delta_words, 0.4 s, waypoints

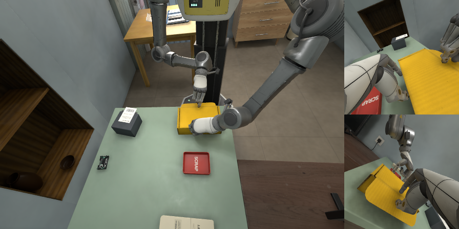R 54 639 545, -23 89 -39, -11 -43 -90, 9, tips 16 33 132, 18 69 134, 7 47 74, -11 43 66. L 39 654 394, -7 96 26, 100 8 -3, 31, tips 13 -18 134, 16 -84 136, 7 -47 80, -11 -44 71. Base. Camera 715, -11 79 60, 99 14 0

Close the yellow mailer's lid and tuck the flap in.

R left 1 down 1 near 5 tipnear 12 tipleft 1 open 18t498486502i499511502m500500506r500500505 L away 1 tipaway 0 close 1t500500500i500500500m500500499r500500500 B500500500
